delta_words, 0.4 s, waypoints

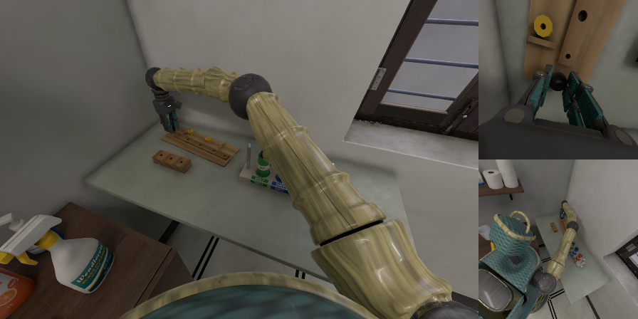R -333 519 779, 0 100 0, -52 0 -85, 29. Base. Head -13 44. Camera 1464, 0 69 72, 100 0 0

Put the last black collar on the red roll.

R right 123 up 69 near 73 ccw 2 close 3 B500500500
